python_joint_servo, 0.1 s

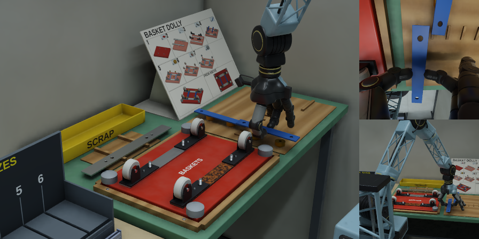R joints 18 35 -8 112 3 32 58, 611 -271 37, 0 -6 -100, 9 -99 6, 23, tips 0 -26 158, 30 104 173, 0 20 159, -30 94 177. Torso joints 468. Base. Camera -116 961 695, 60 -69 -40, -76 -65 1
arm.servo_j([0.322, 0.605, -0.139, 1.961, 0.050, 0.553, 1.005])
arm.gripper.move(0.023)
arm.move_thumb(0.000, -0.026, 0.158)
arm.move_index(0.030, 0.104, 0.173)
arm.move_middle(0.000, 0.020, 0.159)
arm.move_ring(-0.030, 0.094, 0.177)
torso.move(0.468)
base.move(0.000, 0.000, 0.000)

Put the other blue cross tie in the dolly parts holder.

arm.servo_j([0.321, 0.631, -0.144, 1.968, 0.048, 0.515, 1.004])
arm.gripper.move(0.008)
arm.move_thumb(0.000, -0.020, 0.155)
arm.move_index(0.030, 0.107, 0.171)
arm.move_middle(0.000, 0.012, 0.156)
arm.move_ring(-0.030, 0.095, 0.176)
